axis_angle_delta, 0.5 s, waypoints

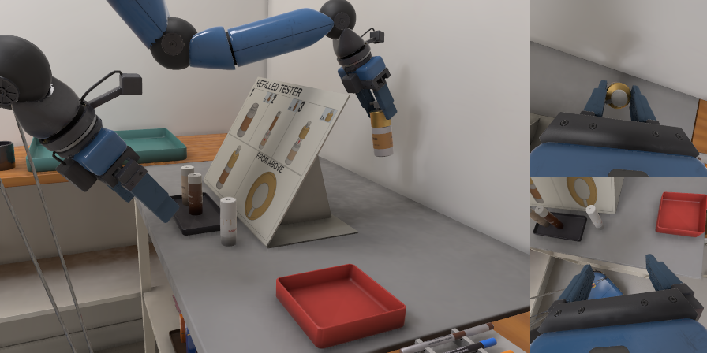R 374 -46 144, 38 52 -77, 81 -58 0, 92. L 699 434 210, 47 30 -83, 65 -75 10, 42. Base. Camera 643 -581 351, -18 94 -29, 98 20 2

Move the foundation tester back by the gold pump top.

right position: 0.0 0.0 -0.1; rotation: -0.76 -0.04 0.65 0.2
left position: -3.0 9.6 -7.0; rotation: -0.16 0.51 0.85 15.1; gripper: 3.2
base: 0.0 0.0 0.0
